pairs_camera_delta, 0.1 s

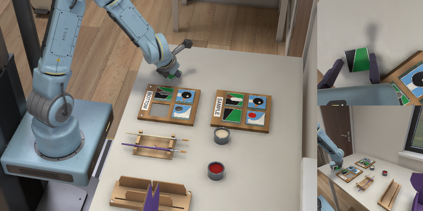R 61 -108 1793, 38 35 86, 73 46 -51, 67. Camera 1193, -3 -72 -70

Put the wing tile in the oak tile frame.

position x=+0 y=+0 z=+0 grip=-16
